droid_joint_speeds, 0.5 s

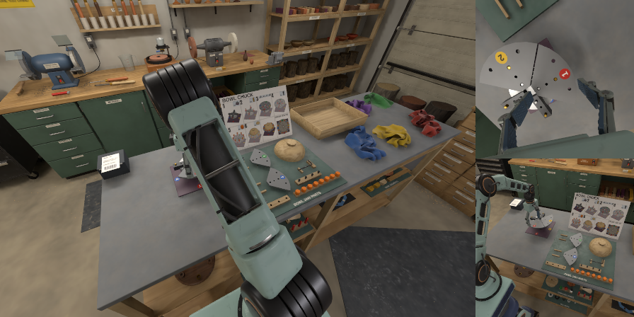R joints -13 45 -16 81 14 56 100, 611 35 130, 0 1 -100, -96 27 0, 107. Torso joints 455. Base. Camera -5 100 716, 66 -31 -68, -43 -90 0

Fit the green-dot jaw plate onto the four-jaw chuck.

[0.26, 0.02, -0.16, -0.09, 0.11, 0.11, 0.18, 0.20, 0.000, 0.000, 0.000, 0.000]
